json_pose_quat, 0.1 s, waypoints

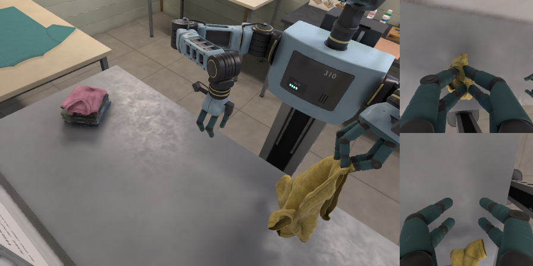R 407 -171 222, 0 0 -100, -100 0 0, 40, tips 19 -28 131, 19 28 131, -19 28 131, -19 -28 131. L 438 174 396, 50 -17 -85, 1 -98 20, 0, tips 18 -1 128, 19 -10 133, -19 -5 132, -19 10 131. Base. Camera 883 108 787, -56 -38 -74, -64 77 9
{"right": {"position": [0.407, -0.171, 0.222], "rotation": [0.002, -0.708, 0.706, -0.001], "gripper": 0.040, "thumb": [0.019, -0.028, 0.131], "index": [0.019, 0.028, 0.131], "middle": [-0.019, 0.028, 0.131], "ring": [-0.019, -0.028, 0.131]}, "left": {"position": [0.438, 0.174, 0.396], "rotation": [0.097, 0.962, 0.030, 0.255], "gripper": 0.000, "thumb": [0.018, -0.001, 0.128], "index": [0.019, -0.010, 0.133], "middle": [-0.019, -0.005, 0.132], "ring": [-0.019, 0.010, 0.131]}, "base": [0.000, 0.000, 0.000]}

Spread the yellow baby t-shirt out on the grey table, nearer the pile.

{"right": {"position": [0.408, -0.171, 0.222]}, "left": {"position": [0.431, 0.153, 0.433], "rotation": [0.146, 0.939, 0.100, 0.295], "thumb": [0.018, -0.035, 0.097], "index": [0.019, 0.042, 0.072], "middle": [-0.019, 0.043, 0.072], "ring": [-0.019, -0.039, 0.077]}}
